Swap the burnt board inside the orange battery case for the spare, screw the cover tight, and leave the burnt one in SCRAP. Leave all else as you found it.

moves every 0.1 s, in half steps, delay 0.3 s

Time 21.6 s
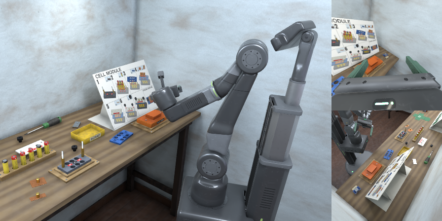C524 R513624583507525597593464503110e579557504

hold
R500502500499502502500
R502504501497504507500
R503510503493508512500
R507514505488512519500
R506520507485516526500
R508526506482520534500
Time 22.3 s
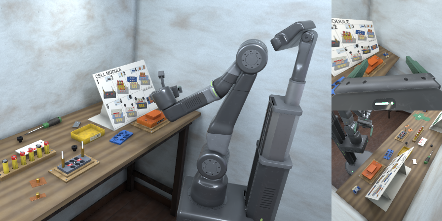C524 R514625584508527596594467501110e579557504

R507532503479526541500
R504534500477530547500
R502536496477532547500
R496536494476534548500
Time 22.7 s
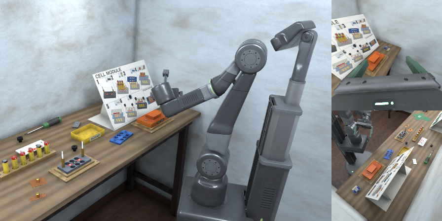C524 R515630585514541590599489490110e578557504

R491534490476536548500
R488532487477536547500
R485530485477536547500
R481528483477538547500
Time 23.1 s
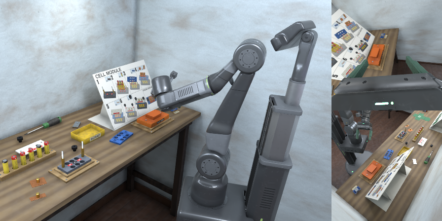C524 R515638584515562577591521465110e577557504

R475524481475540544500
R470520479475540544500
R468516478475538544500
R464514477475540544500
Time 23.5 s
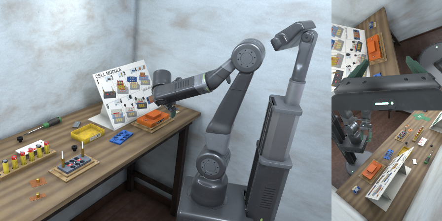C524 R511645581510579560564541436110e575557504

R460510477474542541500
R455506477473540541500
R453500477473540541500
R452496476473540541500
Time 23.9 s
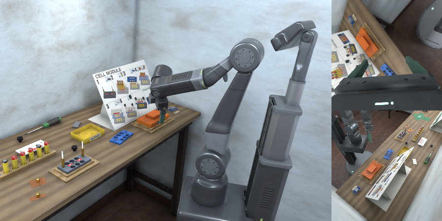C524 R504649576497590543525542413110e574556504

R453492478472538536500
R456490482474534531500
R462490487479528526500
R470490490483524521500
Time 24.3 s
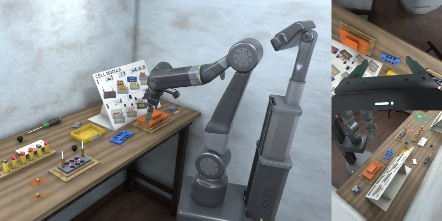C524 R493648571479594527485524404110e573556504

R478490491487518516500
R485494494489510511500
R491496496493504506500
R496498498499502502500
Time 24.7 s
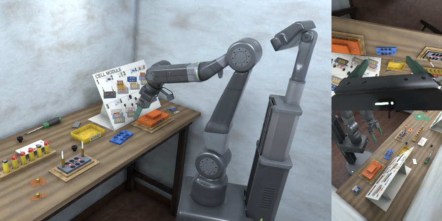C524 R485646568466592519462505408110e572556504

hold
hold
hold
B505500500
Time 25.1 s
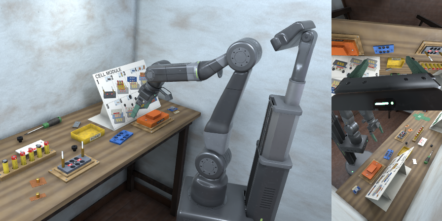C524 R484645567463591517459500409110e572556504

B518500500
B534500500
B545500500
B548500500
B543500500
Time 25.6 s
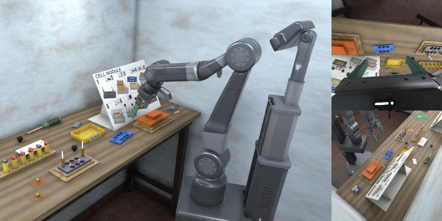C524 R482645568463591517459500409110e569556505

B531500500
B514500500
hold
hold
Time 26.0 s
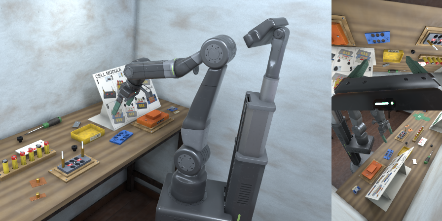C524 R460646571463592517459500409110e549556508

hold
hold
hold
hold
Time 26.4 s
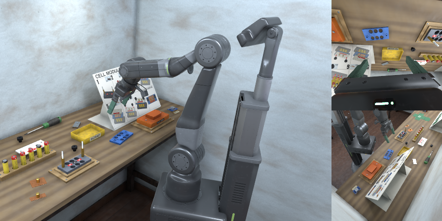C524 R458645572463591517459500409110e546556509

R488502504496508500466
R472508510487518501500
R449514520478530502500
R428518529470544500500
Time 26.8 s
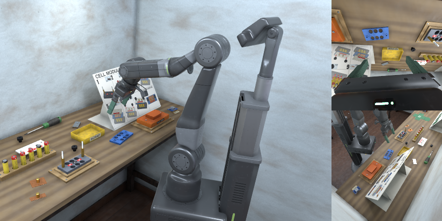C524 R457645572463591517459500409110e546556509

R408522534461556499500
R396526537458562498500
R393526540457566495500
R393526540457566493500
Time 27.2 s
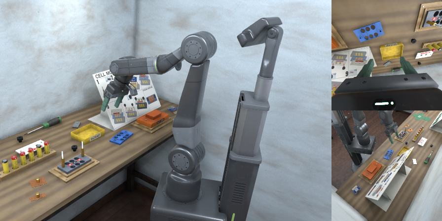C524 R449648575465593512443489419076e532556516

R393526538459566490500
R393524538460568488500
R395524539461568484500
R395524539462566482500
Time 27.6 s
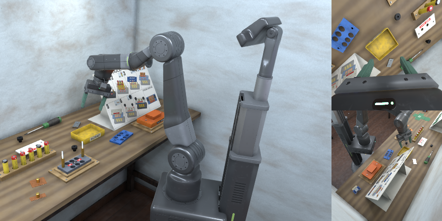C524 R423654585471595494410471468076e505562532

R401526537466560482500
R411530533470552483500
R431534526479540487500
R449534518489526491500
